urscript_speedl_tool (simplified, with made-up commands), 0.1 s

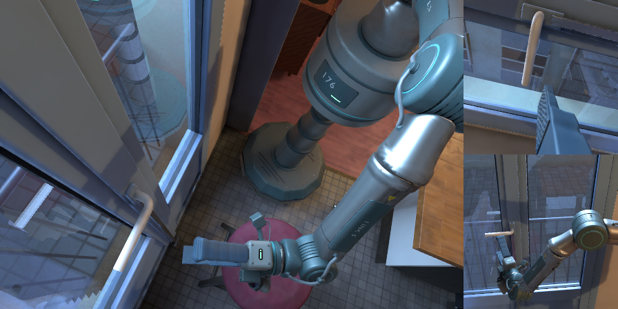R -11 557 17, -100 -1 3, -1 100 -6, 90. Camera 1686, 12 92 37, 99 -13 0

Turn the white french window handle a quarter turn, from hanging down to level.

halt
